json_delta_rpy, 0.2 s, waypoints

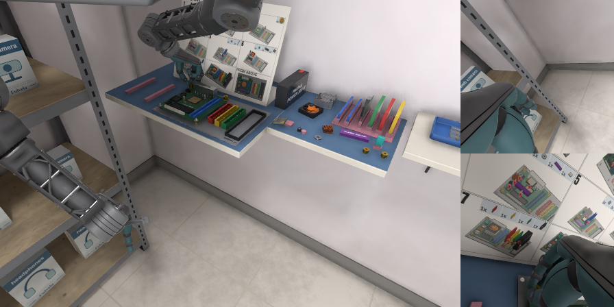R 531 17 915, 0 1 -100, 59 -80 -1, 2, tips 17 40 122, 23 51 123, 5 62 126, -10 40 62. L 76 113 632, -1 0 -100, -88 -48 1, 96, tips 15 12 123, 21 -106 124, 4 -106 125, -13 -107 122. Camera -372 -267 1364, 76 11 -64, 15 -99 0

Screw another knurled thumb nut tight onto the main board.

{"right": {"position": {"x": -1.5, "y": -4.1, "z": -2.2}, "rotation": {"roll": -0.6, "pitch": 0.1, "yaw": 4.0}, "grip": 0.12, "thumb": {"thumb_x": -2.7, "thumb_y": -6.4, "thumb_z": 0.8}, "index": {"index_x": 0.8, "index_y": 5.7, "index_z": 1.3}, "middle": {"middle_x": 0.0, "middle_y": 1.5, "middle_z": -1.2}, "ring": {"ring_x": 0.0, "ring_y": 0.1, "ring_z": 1.3}}, "left": {"position": {"x": -1.0, "y": -1.7, "z": -0.2}, "rotation": {"roll": -0.1, "pitch": 0.1, "yaw": 0.0}}}
